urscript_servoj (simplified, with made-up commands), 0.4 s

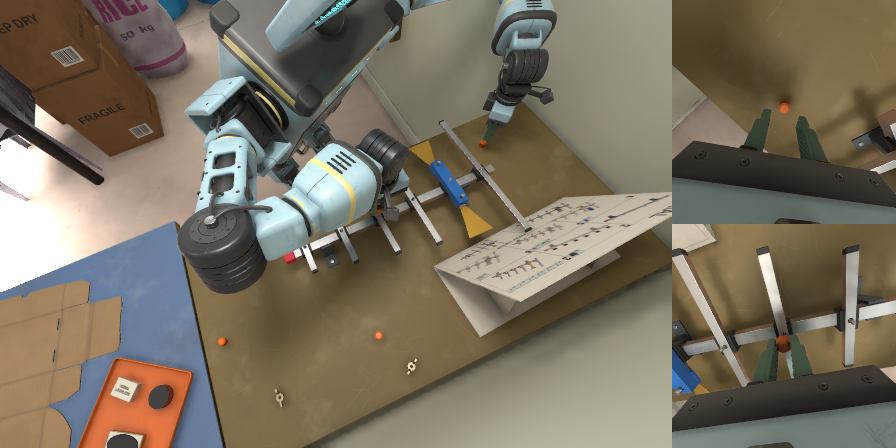R joints 148 44 -112 132 -76 76 -68, 374 -170 127, 0 0 -100, -50 -87 0, 18. L joints 131 50 -108 110 -86 79 69, 487 245 64, 0 0 -100, 17 -99 0, 36. Torso joints 361. Base. Camera 539 -465 779, -31 28 -91, 80 59 -9
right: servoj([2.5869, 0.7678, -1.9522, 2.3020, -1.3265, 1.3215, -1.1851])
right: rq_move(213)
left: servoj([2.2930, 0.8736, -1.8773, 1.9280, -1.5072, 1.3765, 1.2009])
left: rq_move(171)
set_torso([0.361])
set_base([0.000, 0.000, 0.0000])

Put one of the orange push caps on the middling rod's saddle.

right: servoj([2.5721, 0.7618, -1.9822, 2.3047, -1.3603, 1.2948, -1.1785])
right: rq_move(255)
